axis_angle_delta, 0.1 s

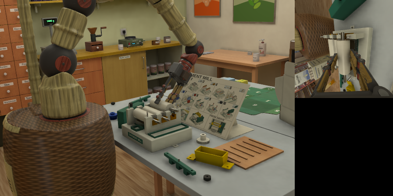R 445 -9 848, -67 -8 -74, 74 6 -67, 42. Base. Camera -219 -1152 1254, 44 85 -28, 88 -47 -6

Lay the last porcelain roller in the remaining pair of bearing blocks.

position: 0.0 0.0 -0.3; rotation: -0.64 0.77 -0.03 0.1; gripper: 3.1
base: 0.0 0.0 0.0
